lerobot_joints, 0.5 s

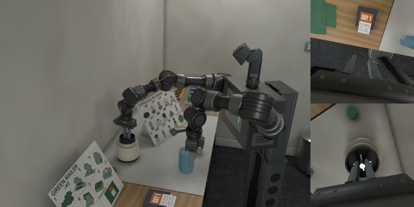R joints 99 5 -129 42 -69 34 -103, 687 -216 150, 1 0 -100, 80 -60 1, 17. L joints 139 42 -125 121 -72 30 -43, 437 312 322, 0 0 -100, -44 -90 0, 34. Torso joints 743. Base. Camera 764 1375 1092, -14 -90 -42, -99 15 0
{"right_j1.pos": 99.3, "right_j2.pos": 5.1, "right_j3.pos": -129.5, "right_j4.pos": 42.1, "right_j5.pos": -68.5, "right_j6.pos": 34.3, "right_j7.pos": -102.7, "right_grip.pos": 15, "left_j1.pos": 139.0, "left_j2.pos": 41.5, "left_j3.pos": -125.3, "left_j4.pos": 121.3, "left_j5.pos": -72.2, "left_j6.pos": 29.8, "left_j7.pos": -43.0, "left_grip.pos": 31, "t1.pos": 743.2, "forward.pos": 0.0, "left.pos": 0.0, "turn_left.pos": 0.0}

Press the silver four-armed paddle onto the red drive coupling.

{"right_j1.pos": 99.2, "right_j2.pos": 4.9, "right_j3.pos": -129.9, "right_j4.pos": 41.5, "right_j5.pos": -68.3, "right_j6.pos": 34.7, "right_j7.pos": -102.9, "right_grip.pos": 0, "left_j1.pos": 138.9, "left_j2.pos": 41.3, "left_j3.pos": -125.3, "left_j4.pos": 120.9, "left_j5.pos": -72.2, "left_j6.pos": 30.0, "left_j7.pos": -43.2, "left_grip.pos": 31, "t1.pos": 742.7, "forward.pos": -0.1, "left.pos": 0.0, "turn_left.pos": 0.0}
